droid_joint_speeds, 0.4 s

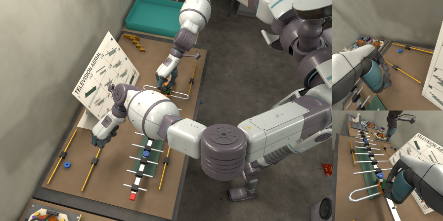R joints 107 70 -103 131 49 -40 53, 572 -170 124, 0 18 -98, 88 47 8, 0, tips 24 45 133, 27 72 135, 9 55 80. L joints 119 25 -113 86 59 -79 109, 860 101 129, 0 0 -100, -77 -64 0, 0, tips 24 -46 133, 27 -71 136, 9 -54 93. Torso joints 468. Base. Camera 730 688 1119, -11 -58 -80, -99 13 5

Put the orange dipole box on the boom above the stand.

[0.24, -0.06, -0.18, -0.14, 0.70, 0.16, -1.12, 1.00, -0.001, -0.002, 0.000, 0.000, 0.000, 0.000, 0.000, 0.000, 0.003, 0.01, 0.00, 0.00, 0.01, 0.00, 0.00, 0.00, 1.00, 0.000, 0.000, 0.000, 0.000, 0.000, 0.000, 0.000, 0.000, 0.000, -0.003, 0.000, 0.000, 0.000]
